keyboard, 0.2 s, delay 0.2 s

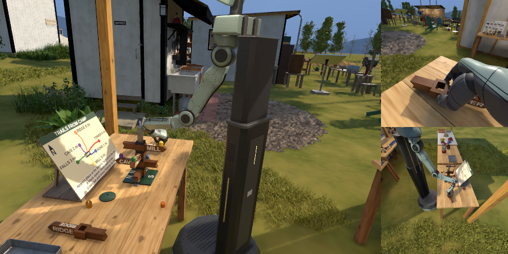R -192 696 1653, -6 86 51, 99 -3 16, 21, tips 19 31 147, 20 91 149, 8 53 82, -13 49 73. Base. Camera 740, 2 33 94, 100 -5 0

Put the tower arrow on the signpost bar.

> a5 r18 s12 q8 x15 thumb -1 -1 2 middle 0 0 -2 ring 0 0 -2
